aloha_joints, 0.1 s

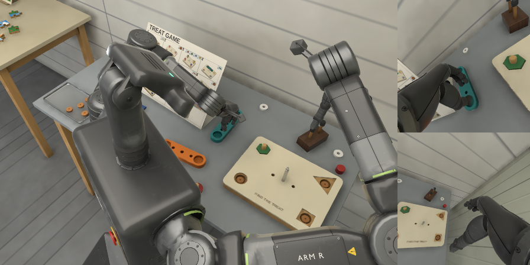R joints 115 34 -73 103 -99 101 -114, 456 -112 458, 0 0 -100, 100 0 0, 96, tips 15 -12 123, 21 106 124, 4 106 125, -13 107 122, -28 104 102. L joints 84 54 -106 123 36 -81 103, 437 243 98, 1 2 -100, -91 -40 -2, 31, tips 15 -24 125, 24 -70 126, 6 -69 125, -10 -40 66, -21 -39 60. Torso joints 327. Base. Camera -97 -394 1010, 35 55 -76, 85 -53 1
[1.470, 0.951, -1.844, 2.145, 0.634, -1.419, 1.797, 0.32, 0.015, -0.024, 0.125, 0.024, -0.070, 0.126, 0.006, -0.069, 0.125, -0.010, -0.040, 0.066, -0.021, -0.039, 0.060, 2.004, 0.599, -1.281, 1.790, -1.726, 1.760, -1.990, 1.00, 0.015, -0.012, 0.123, 0.021, 0.106, 0.124, 0.004, 0.106, 0.125, -0.013, 0.107, 0.122, -0.028, 0.104, 0.102, 0.327, 0.000, 0.000, 0.000]

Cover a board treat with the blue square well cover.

[1.485, 1.137, -1.895, 2.242, 0.586, -1.361, 1.767, 0.33, 0.015, -0.024, 0.125, 0.024, -0.069, 0.126, 0.006, -0.070, 0.125, -0.010, -0.040, 0.066, -0.021, -0.039, 0.059, 2.005, 0.598, -1.281, 1.789, -1.726, 1.761, -1.991, 1.00, 0.015, -0.012, 0.123, 0.021, 0.106, 0.124, 0.004, 0.106, 0.125, -0.013, 0.107, 0.122, -0.028, 0.104, 0.102, 0.327, 0.000, 0.000, 0.000]
